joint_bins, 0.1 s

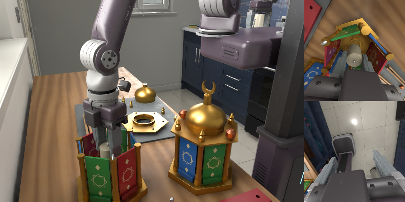R joints 13 0 24 122 0 34 -13, 329 -247 329, 0 0 -100, 0 -100 0, 94. L joints 111 46 31 75 0 28 9, -95 594 128, 0 -1 -100, 87 50 0, 38. Torso joints 862. Base. Camera -602 691 464, 85 -36 -39, -39 -92 0

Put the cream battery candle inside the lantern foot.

128 128 128 128 128 128 128 255 128 132 128 125 128 127 128 77 128 128 128 128
